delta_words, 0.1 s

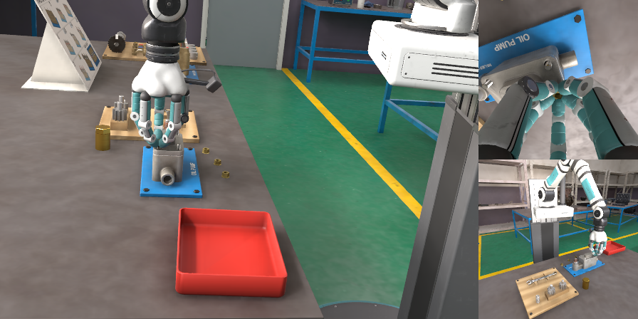R -121 348 1012, 0 100 0, -90 0 -44, 9, tips 0 -13 147, 12 -4 146, 7 10 146, -7 10 146, -13 -3 146. Camera 441, 3 35 94, 100 -9 0

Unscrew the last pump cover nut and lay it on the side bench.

R up 1 ccw 5 close 9t500509495i491502494m494492494r506491494l512502493
